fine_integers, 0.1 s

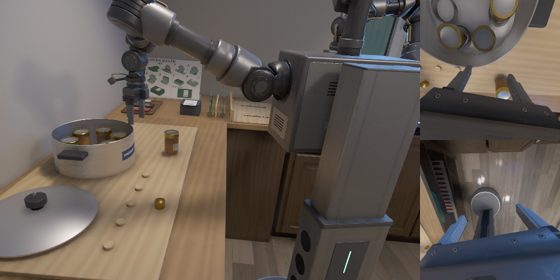R 353 -159 335, 0 0 -100, 0 -100 0, 110. L 304 626 177, 0 1 -100, 93 -36 0, 78. Base. Camera -723 521 508, 91 -16 -37, -14 -99 7
35276,-15890,33457,-31411,5,-17,11000,30359,62646,17653,-25823,-17796,-97,7756,0,0,0

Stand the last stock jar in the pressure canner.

35275,-15927,33453,-31401,4,-23,11000,32206,55978,17433,-27637,-14895,28,7756,-6,0,1
